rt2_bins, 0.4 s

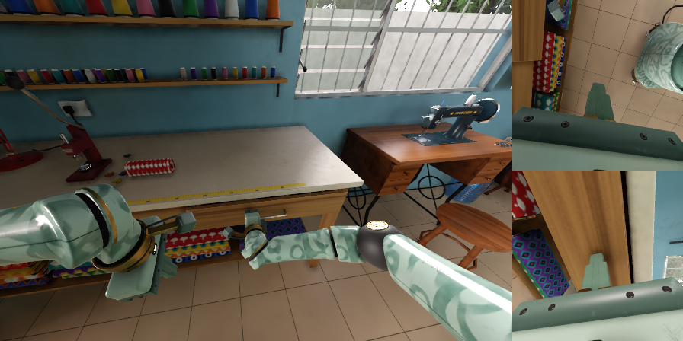R 667 -68 64, 94 -1 -34, 34 -1 94, 0. L 412 127 223, 18 -12 -98, -98 -3 -18, 0. Base. Head -10 35. Camera 217 -16 587, 81 -14 -57, -17 -98 0

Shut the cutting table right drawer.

0 131 128 128 128 128 128 255 128 128 128 128 128 128 255 128 128 128 128 128
